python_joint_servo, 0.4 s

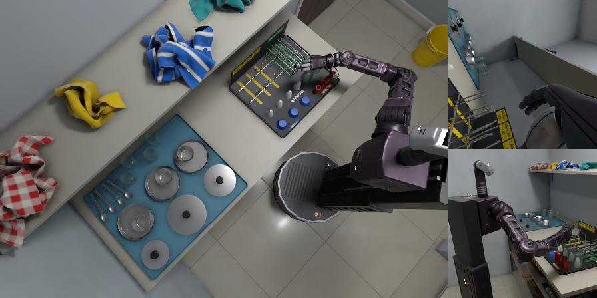R joints -39 56 36 110 -44 25 78, 428 -388 166, 79 3 -61, 47 61 64, 63, tips 13 1 104, 20 77 105, 5 77 106, -8 34 55, -18 33 50. Torso joints 714. Base. Camera 581 329 1290, 6 -20 -98, -95 -30 0
arm.servo_j([-0.685, 0.977, 0.627, 1.922, -0.763, 0.439, 1.354])
arm.gripper.move(0.063)
arm.move_thumb(0.013, 0.001, 0.104)
arm.move_index(0.020, 0.077, 0.105)
arm.move_middle(0.005, 0.077, 0.106)
arm.move_ring(-0.008, 0.034, 0.055)
arm.move_little(-0.018, 0.033, 0.050)
torso.move(0.714)
base.move(0.000, 0.000, 0.000)

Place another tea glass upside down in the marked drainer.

arm.servo_j([-0.583, 1.104, 0.432, 1.933, -0.638, 0.142, 1.569])
